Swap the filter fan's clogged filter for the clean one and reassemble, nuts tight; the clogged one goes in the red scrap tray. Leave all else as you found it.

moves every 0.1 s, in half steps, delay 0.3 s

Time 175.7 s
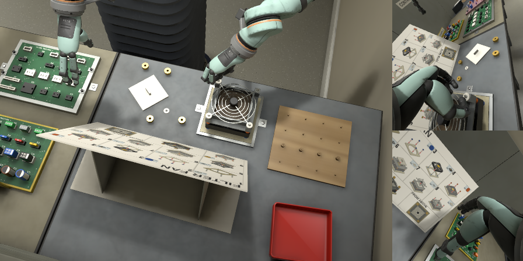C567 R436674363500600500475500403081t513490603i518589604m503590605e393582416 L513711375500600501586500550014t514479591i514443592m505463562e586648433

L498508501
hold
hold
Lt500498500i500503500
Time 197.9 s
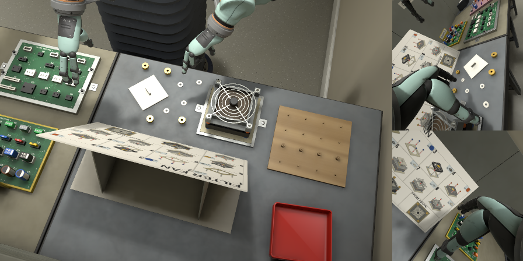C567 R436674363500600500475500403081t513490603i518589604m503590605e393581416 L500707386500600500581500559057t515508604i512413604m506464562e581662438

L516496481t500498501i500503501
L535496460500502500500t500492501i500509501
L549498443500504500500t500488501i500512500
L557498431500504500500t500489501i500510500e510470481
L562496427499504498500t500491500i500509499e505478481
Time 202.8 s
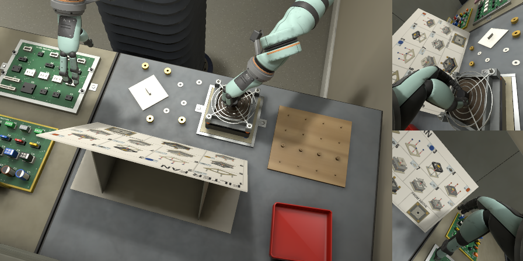C567 R436674363500600500475500403081t513490603i518589604m503590605e393581416 L522712360500600500584500555008t513475604i513446605m506464556e582655431

L497468503m500499499
L498464504
L500476503
L498490501
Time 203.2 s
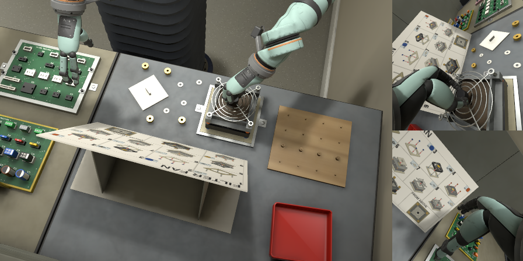C567 R436674363500600500475500403081t513490603i518589604m503590605e393581416 L523708360500600500584500555008t513475605i513446605m506464554e583652430

hold
hold
L530494498500498500500
L565494493500494500500
L589494488499492498500
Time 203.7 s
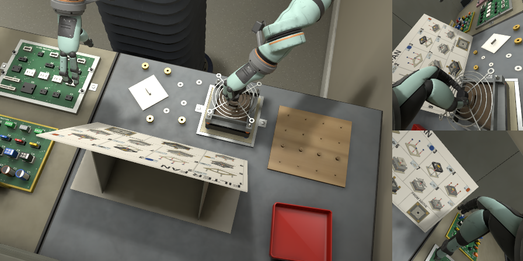C567 R436674364500600500475500403081t513490603i518589604m503590605e393581416 L523704360500600500584500555008t513475605i513446605m506463553e584649430

L603494486499492498500e513488525
L608494485500490500500
L606500484500490500500
L599518484499488498500
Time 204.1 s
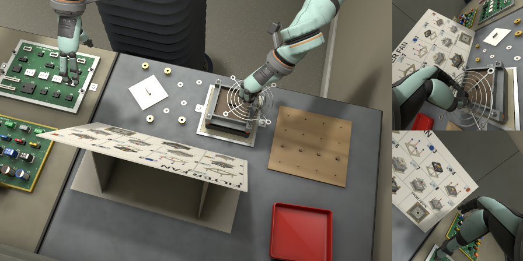C567 R436674363500600500475500403081t513490603i518589604m503590605e393581416 L535704358500600500582500558008t513475605i513446605m506463553e587646433

L583544487499488498500
L552574493500488497500
L520592499500490497500
L501582502499492498500
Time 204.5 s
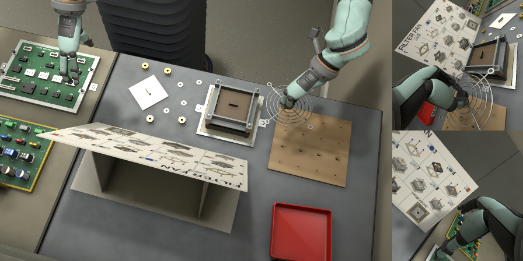C567 R436674364500600500475500403081t513490603i518589604m503590605e393581416 L559705354499600500577500564008t513475605i513446605m506463553e588646437

L495560504499494498500
L495538504
L497522503t501489497i502510497
L497510503t500496499i500503499
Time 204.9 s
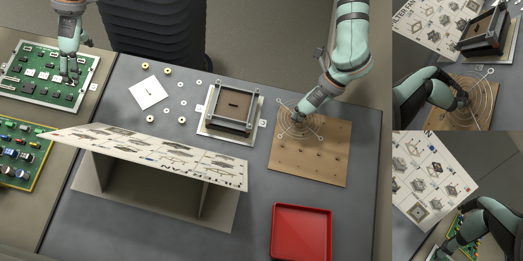C567 R436674363500600500475500403081t513490603i518589604m503590605e393581416 L566725353500600500571500570008t513475605i513446605m506463553e582659436

Lt500501500i500499500
Lt500502500i500499500
Lt500502500i500498500
Lt501503500i500497500
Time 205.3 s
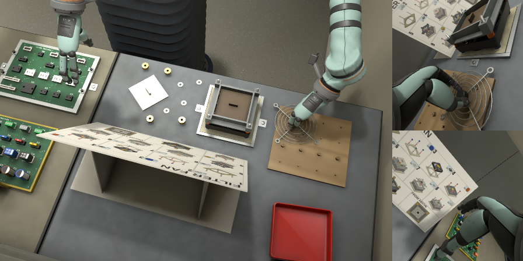C567 R436674364500600500475500403081t513490603i518589604m503590605e393581416 L566729353500600499571500571008t513475604i513446605m506463553e581661436

Lt501508500i500493500m500500501
Lt500509501i500491501m500501505
Lt500510501i500490501m500500505
Lt500510501i500490501m500500505
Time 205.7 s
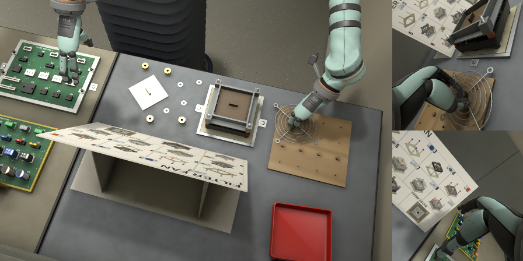C567 R436674364500600500475500403081t513490603i518589604m503590605e393582416 L566729353500600500571500571010t513476604i513445604m506463553e581661436

Lt500511501i500489501m499500505
Lt500513501i499488501
Lt500514501i499488501
Lt500515501i499487501
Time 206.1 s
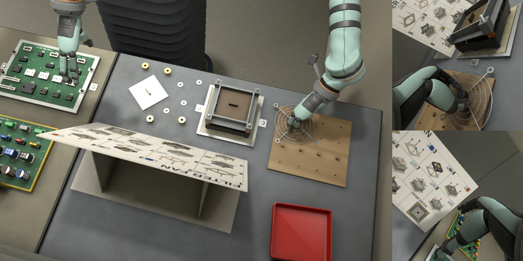C567 R436674364500600500475500403081t513490603i518589604m503590605e393582416 L566729353500600500571500571012t513477603i513442604m506463559e581661436

Lt499516501i498486501m500500501
Lt500515502i499491501
L500500506t500505501i500498500
L500478506500502500500t500497500i500505499m500500499
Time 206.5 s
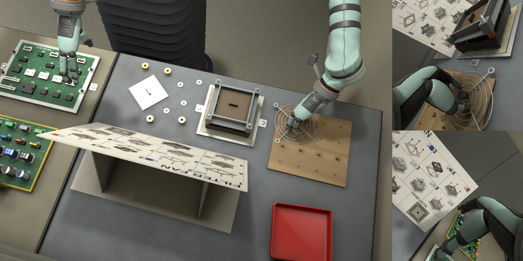C567 R436674364500600500475500403081t513490603i518589604m503590605e393582416 L566729352500600499571500571018t513479603i513436605m505463562e581661436

L501450504500508500500t501495500i501508499m500500498
L500418503500522500500t500495499i500507499
L493398504500536500500t500503500i500500501m500500501
L475394505500548500500t499508501i499495501
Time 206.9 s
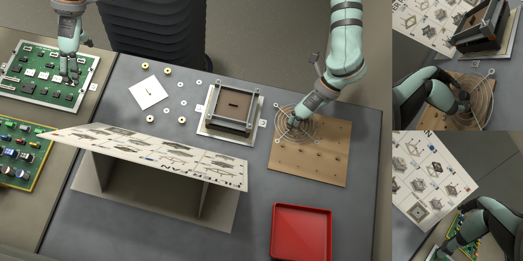C567 R436674363500600500475500403081t513490603i518589604m503590605e393582416 L566726353500600500572500570018t513481604i513437605m505464562e581660436

L455404509503554500500
L426438515503552500500
L403472519500548500500i500499500
L392490520500546500500
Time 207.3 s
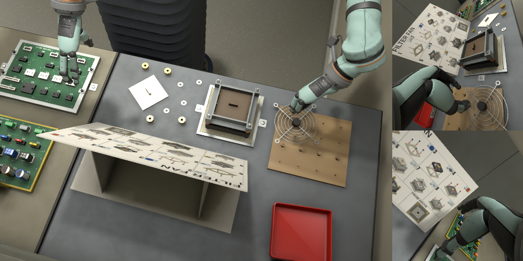C567 R436674364500600500475500403081t513490603i518589604m503590605e393581416 L563705353501600499589500546019t513482604i513438605m505464562e586650434

L389496520501546502500
L390502522501546502500
L397510521501546502500
L428526514501540502500
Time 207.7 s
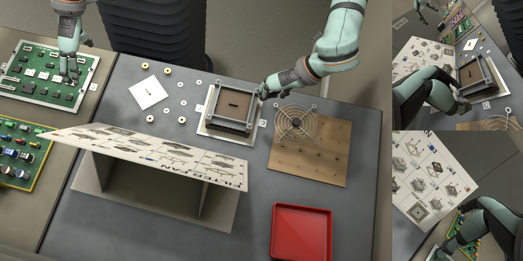C567 R436674363500600500475500403081t513490603i518589604m503590605e393581416 L542700357501600499599499511022t512485605i513437605m505464562e584648428

L460536508498532501500
L484524506498518501500
L495506504
L500498503
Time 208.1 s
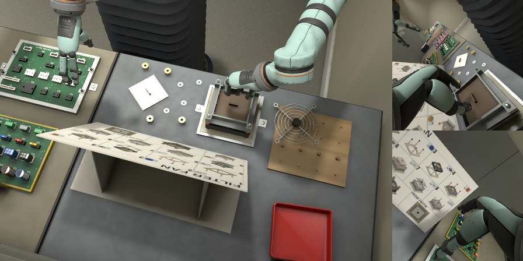C567 R436674363500600500475500403081t513490603i518589604m503590605e393581416 L523705360500600500598500479022t512485605i513437605m505464562e576654418

hold
L498500501
L498516501
L500532503
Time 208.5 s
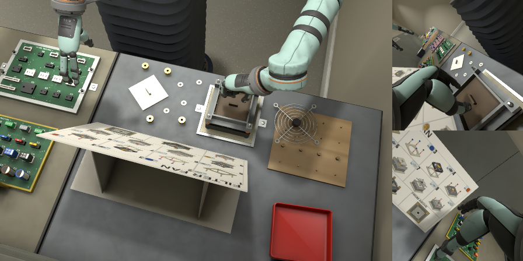C567 R436674364500600500475500403081t513490603i518589604m503590605e393581416 L523707360500600500597500474022t512485605i513437605m505464562e574656417

L500536503
L500530503
L500514503
hold
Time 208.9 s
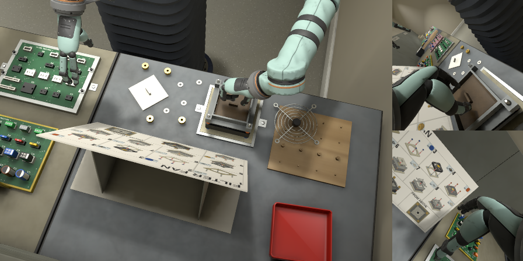C567 R436674363500600500475500403081t513490603i518589604m503590605e393581416 L523712360500600500597500474022t512485605i513437605m505464562e573659417

hold
Lt500496500i500503500
Lt500494500i500506500
hold
Lt500495500i500506500
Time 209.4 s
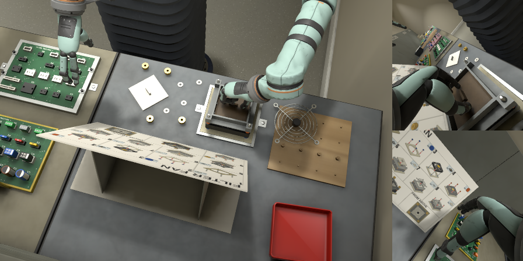C567 R436674364500600500475500403081t513490603i518589604m503590605e393581416 L523716360500600500597500474022t512485605i513437605m505464562e571661417

L498498504t500495500i500506500
Li500506500
Lt500499499i500503499
Lt501495498i501506498m500500499
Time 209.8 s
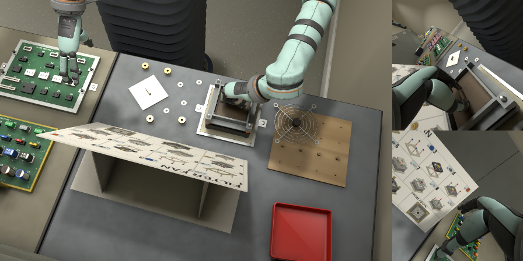C567 R436674363500600500475500403081t513490603i518589604m503590605e393581416 L523716360500600500597500474013t512478605i513443606m505464562e571661417

Lt501490497i501509497m500500497
L498496501t501488497i501510497
Lm500500497
Lm500500497
Li502510497
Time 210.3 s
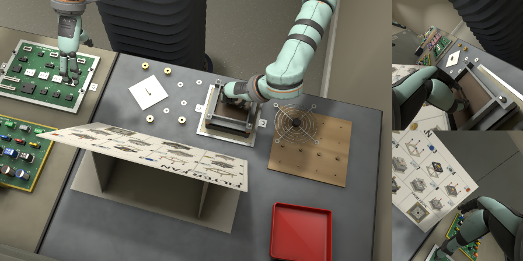C567 R436674363500600500475500403081t513490603i518589604m503590605e393581416 L523716360500600500597500474011t512477604i513445605m505463561e571661417

Lm500500497
hold
hold
L500486503m500500498
L500476503
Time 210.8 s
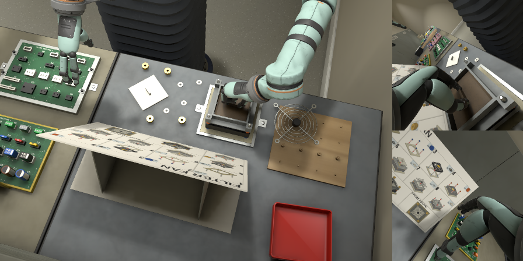C567 R436674363500600500475500403081t513490603i518589604m503590605e393581416 L523716360500600500597500474010t512477604i513446605m505463557e571661417

L500472503
L497470503m500499498
L497456503
L500444503
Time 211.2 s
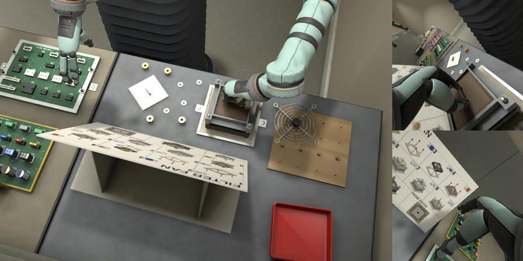C567 R436674363500600500475500403081t513490603i518589604m503590605e393581416 L523713360500600499597500474010t512477604i513446605m505463554e572660417

L500442503
L498448501
L498468501
hold
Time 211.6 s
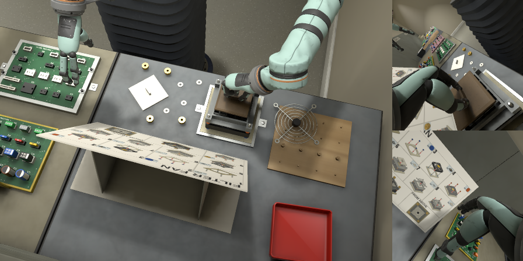C567 R436674363500600500475500403081t513490603i518589604m503590605e393581416 L523705360500600499597500474011t512477604i513446605m505462553e575655417

hold
hold
L533496499502476499500
L569496492502450499500
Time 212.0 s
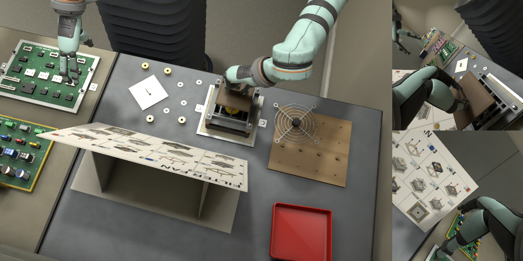C567 R436674363500600500475500403081t513490603i518589604m503590605e393581416 L523698360500600499597500474011t512477604i513446605m505462553e576651416

L596498487500432500500
L613498486498420501500
L619496483497416500500
L616496483499418498500
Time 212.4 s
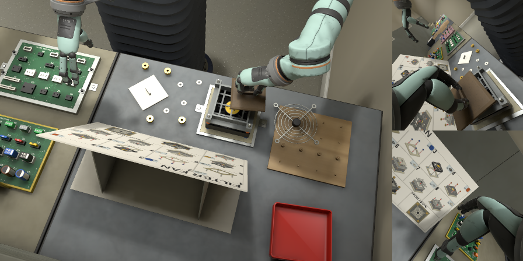C567 R436674363500600500475500403081t513490603i518589604m503590605e393581416 L533698358500600501600500499011t512477604i513446605m505462553e580649421

L596496484500432500500
L571496488499450498500
L537496495500472497500
hold
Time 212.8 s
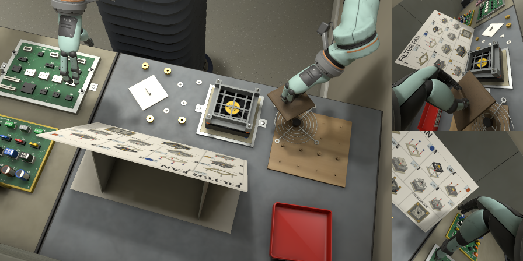C567 R437674364500600500475500403081t513490603i518589604m503590605e393581416 L559698354499600500582500557011t512477604i513446605m505462553e588643435

L500498503
hold
B501501499
B505508493
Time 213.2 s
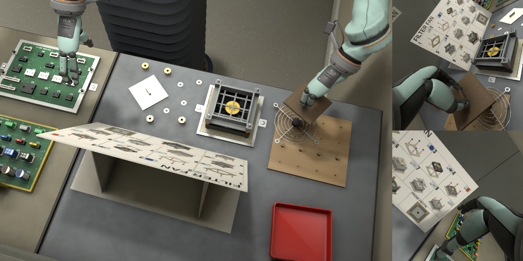C567 R436674363500600500475500403081t513490603i518589604m503590605e393582416 L566698353500600501571499571011t512477604i513446605m505462553e590640438

B512521481
Lt502489497 B519533469
B525541462
B526543461
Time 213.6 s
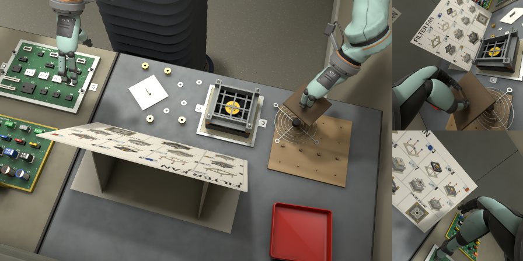C567 R435673363500600500473500404081t513490603i518589604m503590605e394582416 L565697350501600500572499569011t512477604i513446605m505462553e591640436

B524539464
B518530473
B509516485
hold
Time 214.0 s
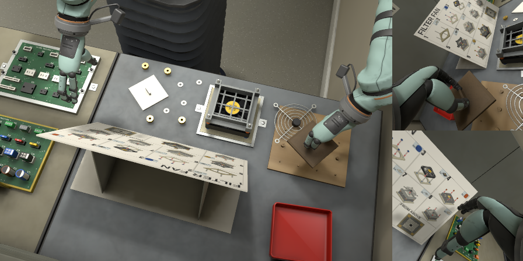C567 R439674350500600500463500407081t513490603i518589604m503590605e401582409 L566699322500600501579499561011t513477604i513445605m505462553e599640408

hold
L497490513497498500500
hold
L508508488501500502500
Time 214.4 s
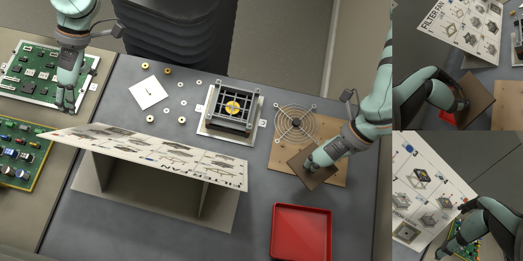C567 R438674346500600500459500409081t513490603i518589604m503590605e403581406 L564698314500600501582499557011t513477604i513445605m505462553e603639395

hold
hold
hold
hold
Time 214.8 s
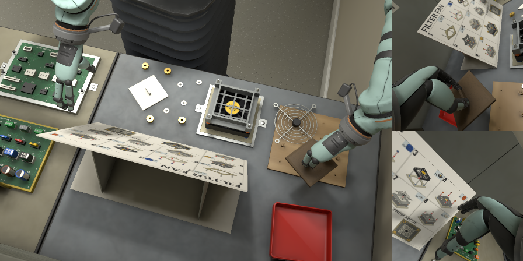C567 R438674347500600500459500409081t513490603i518589604m503590605e404582406 L564698314500600500581500558011t513477604i513445605m505462553e602640395

L497492503500498500500
L496498470500490500500
L491502437500480500500
L488500411500474500500
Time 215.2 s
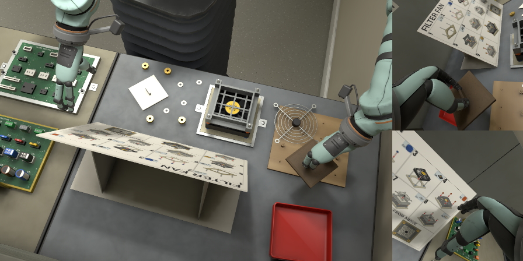C567 R438674347500600500459500409081t513490603i518589604m503590605e404581406 L564698315500600500581500558011t513477604i513445605m505462553e602640395

L485502398497468500500
L482514398497462500500
L485528411497458500500
L489542444497466497500
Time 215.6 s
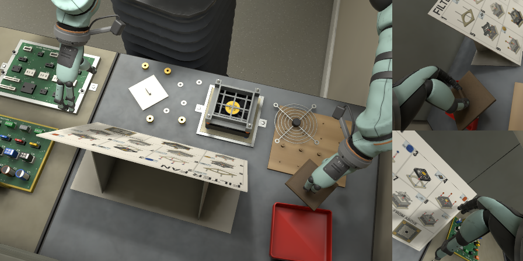C567 R438674346500600500459500409081t513490603i518589604m503590605e404582406 L562699299500600501571499570011t513477604i513445605m505462553e596643386

L494546477497476497500
L499528496497486500500
L500508503
L500498503
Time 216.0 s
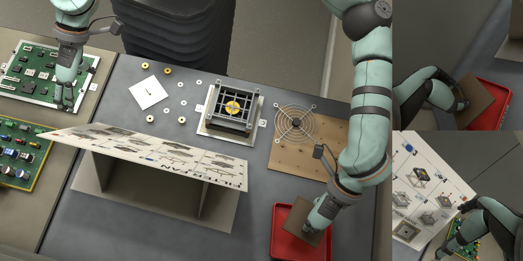C567 R438674347500600500459500409081t513490603i518589604m503590605e404581406 L559707283500600501551499586011t513477604i513445605m505462553e583650373

hold
L498502501
L502528490499498498500
L506554479499496498500
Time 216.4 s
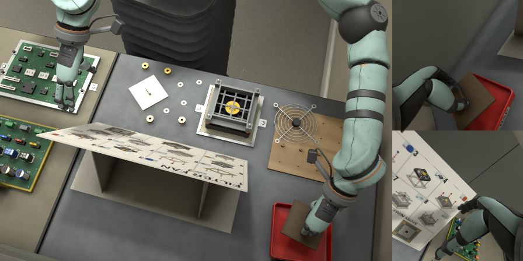C567 R438674347500600500459500409081t513490603i518589604m503590605e404581406 L560710282500600500547500588011t513477604i513445605m505462553e582652373

L504566483
L500564494
L498546501
L498526504500500500500t500492498i501508498
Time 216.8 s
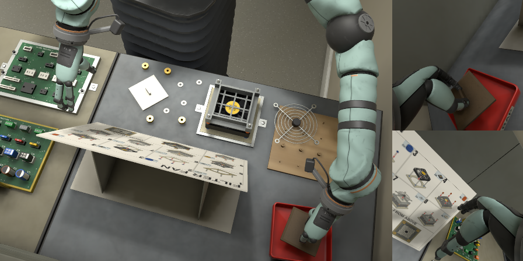C567 R438674347500600500459500409081t513490603i518589604m503590605e404581406 L561719279500600500546500589011t513477604i513445605m505462553e576655370

L500508506t500497499i500503499
Lt500501500i500499500
Lt500501500i500499500
Lt500502500i500498500
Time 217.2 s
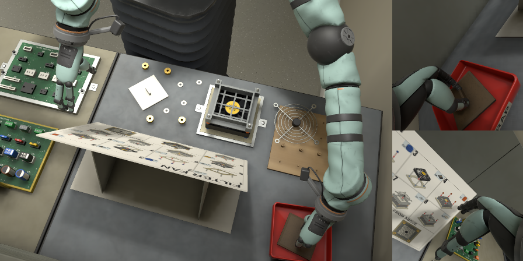C567 R438674347500600500459500409081t513490603i518589604m503590605e404581406 L561729278500600500546500589011t513477604i513445605m505462553e568660367

Lt500502500i500498500
Lt500506500i500494500m500500502
Lm500501505
Lm500502506
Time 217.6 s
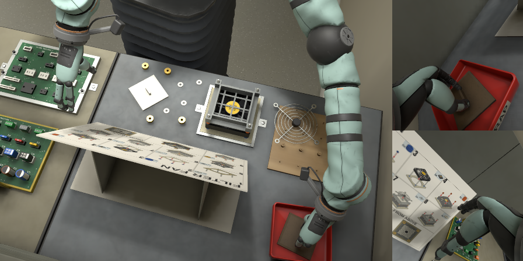C567 R438674347500600500459500409081t513490603i518589604m503590605e404581406 L561729278500600500546500589014t513479604i513443605m505462553e567660367

Li500498500m500501506
Lm500500505
hold
hold
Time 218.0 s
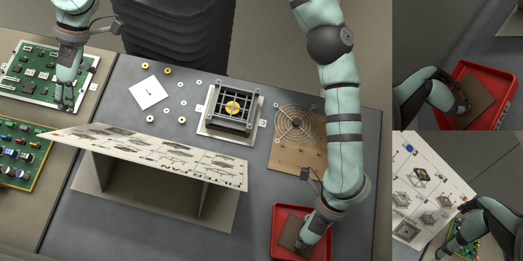C567 R438674347500600500459500409081t513490603i518589604m503590605e404581406 L561729278500600500546500589021t513484604i513437605m505464558e567660367

Lm500500501
hold
hold
L498492504
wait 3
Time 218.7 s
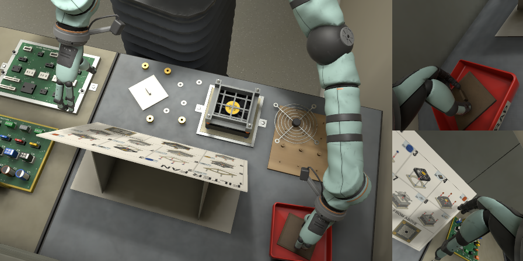C567 R438674347500600500459500409081t513490603i518589604m503590605e404581406 L561729278500600500546500589022t513485604i513437605m505464562e568660367

L500460503
L500420503
L498394504
L497386505
